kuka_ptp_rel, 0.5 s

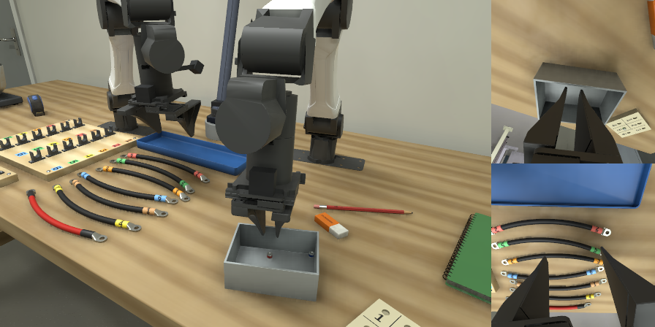R joints 52 33 65 82 88 48, 266 24 106, -4 0 -100, -6 100 1, 75. L joints -1 28 84 59 91 8, 450 302 52, 16 3 -99, -15 99 0, 18. Camera 839 428 344, -83 -36 -42, -39 92 0

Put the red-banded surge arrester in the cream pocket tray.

L: PTP_REL {A1 -0.36, A2 1.39, A3 3.04, A4 -4.41, A5 0.63, A6 4.11}
